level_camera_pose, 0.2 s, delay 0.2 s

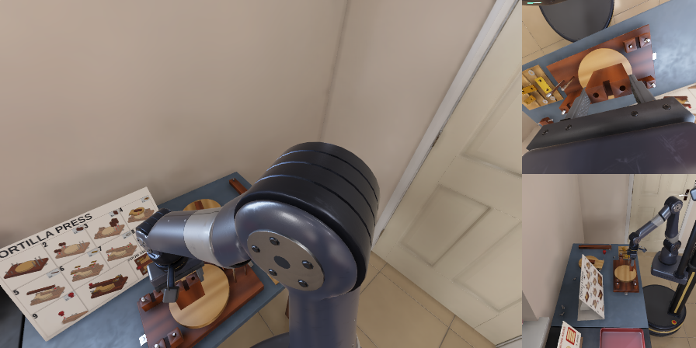R -195 558 247, -1 100 -1, -83 -1 -56, 69. Base. Camera 1566, 0 61 79, 100 0 0
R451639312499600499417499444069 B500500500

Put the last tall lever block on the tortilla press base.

R470636327500600500419500441059
